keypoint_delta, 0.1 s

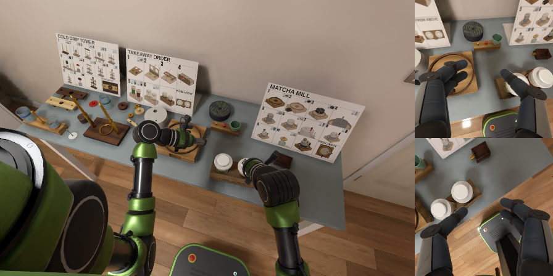R 182 655 284, 31 91 29, 68 0 -73, 57, tips 0 -38 145, 12 36 146, -12 37 147. L -43 670 472, 40 67 63, 85 0 -53, 58, tips 0 38 146, 12 -37 147, -12 -37 147. Base. Camera 910, 0 83 56, 100 0 0

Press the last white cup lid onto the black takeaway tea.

done
